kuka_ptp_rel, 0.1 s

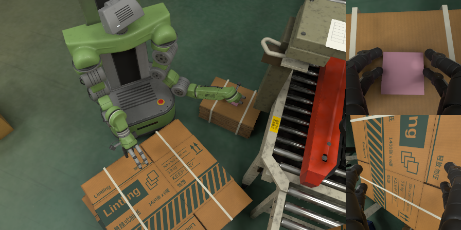R joints -8 -9 60 103 106 164 -85, 516 -136 418, 57 8 -82, -77 -30 -56, 126, tips 18 -74 146, 18 74 147, -18 74 147, -18 -74 147. L joints 48 -14 51 71 104 120 -61, 260 608 194, -34 48 -81, 82 58 0, 67, tips 18 41 147, 18 -42 147, -18 -43 146, -18 43 146. Torso joints 28. Camera 1046 -132 1671, -48 18 -86, 38 93 -2

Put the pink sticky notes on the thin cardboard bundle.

L: PTP_REL {A1 0.02, A2 -0.06, A3 0.07, A4 0.04, A5 -0.03, A6 0.04, A7 -0.08}
L: GRIP(76.0)
L: SET_thumb({thumb_x 0.0, thumb_y 4.5, thumb_z 0.0})
L: SET_index({index_x 0.0, index_y -4.4, index_z 0.0})
L: SET_middle({middle_x 0.0, middle_y -5.1, middle_z 1.3})
L: SET_ring({ring_x 0.0, ring_y 4.3, ring_z 1.2})
